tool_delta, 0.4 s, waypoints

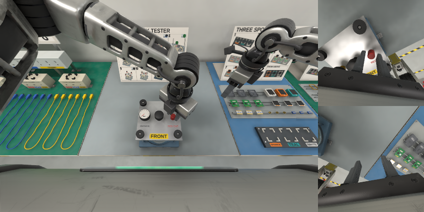R 290 342 291, 0 100 0, 70 0 72, 53. L 56 366 190, 0 100 1, 71 0 -71, 29. Base. Head 0 58. Camera 527, 0 85 53, 100 0 0

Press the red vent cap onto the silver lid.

R500500500 L473451469500500444539 B501500500 E505499
